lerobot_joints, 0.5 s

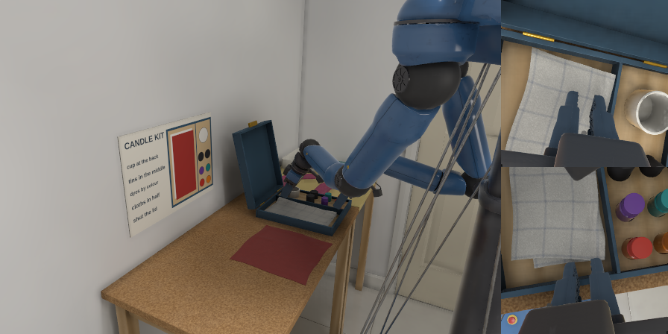R joints -10 -29 134 -9 -80 4, 348 -204 76, 44 -8 -90, 7 -99 13, 16. L joints -46 32 64 -16 -74 52, 558 -189 75, 44 -8 -89, 7 -99 12, 16. Torso joints 683. Base. Camera -1 968 626, 50 -80 -33, -85 -53 0
{"right_j1.pos": -10.1, "right_j2.pos": -29.0, "right_j3.pos": 133.6, "right_j4.pos": -9.2, "right_j5.pos": -79.8, "right_j6.pos": 4.0, "right_grip.pos": 17, "left_j1.pos": -45.6, "left_j2.pos": 31.8, "left_j3.pos": 64.2, "left_j4.pos": -15.6, "left_j5.pos": -74.2, "left_j6.pos": 52.5, "left_grip.pos": 17, "t1.pos": 683.3, "forward.pos": 0.0, "left.pos": 0.0, "turn_left.pos": 0.0}

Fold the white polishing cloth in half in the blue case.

{"right_j1.pos": -10.1, "right_j2.pos": -22.4, "right_j3.pos": 133.4, "right_j4.pos": -0.9, "right_j5.pos": -92.2, "right_j6.pos": -14.2, "right_grip.pos": 51, "left_j1.pos": -38.2, "left_j2.pos": 25.3, "left_j3.pos": 78.8, "left_j4.pos": -13.3, "left_j5.pos": -90.4, "left_j6.pos": 60.7, "left_grip.pos": 51, "t1.pos": 683.3, "forward.pos": 0.0, "left.pos": 0.1, "turn_left.pos": 0.0}
